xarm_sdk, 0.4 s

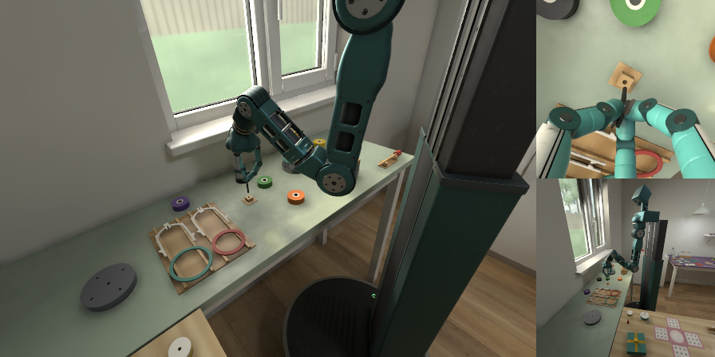R 378 -42 96, 1 5 -100, -85 53 1, 0, tips 0 -10 153, 6 4 151, -6 3 151. Base. Camera 68 514 481, 33 -78 -53, -93 -35 -8
arm.set_servo_cartesian([378.1, -42.3, 96.5, 179.3, 2.7, -122.1])
arm.set_gripper_position(0)
arm.move_thumb(0.0, -10.5, 152.6)
arm.move_index(6.1, 3.5, 151.2)
arm.move_middle(-5.9, 3.4, 151.3)
base.move(0.0, 0.0, 0.0)

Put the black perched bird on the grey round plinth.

arm.set_servo_cartesian([377.9, -42.3, 102.0, 179.1, 2.6, -122.0])
arm.set_gripper_position(39)
arm.move_thumb(0.0, 8.3, 141.9)
arm.move_index(-9.9, -8.5, 138.2)
arm.move_middle(10.2, -8.6, 138.3)
base.move(-0.1, 0.0, 0.0)
